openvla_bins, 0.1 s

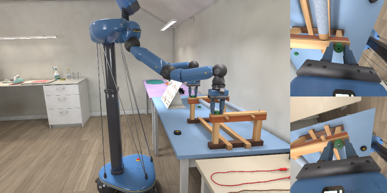R 399 81 1030, 3 97 23, -100 3 0, 39. L 366 -10 1418, 3 97 23, -100 2 5, 34. Base. Camera 1371, -3 -97 -23

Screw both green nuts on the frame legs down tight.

128 129 128 129 160 136 65 128 129 128 129 161 136 65 128 128 128
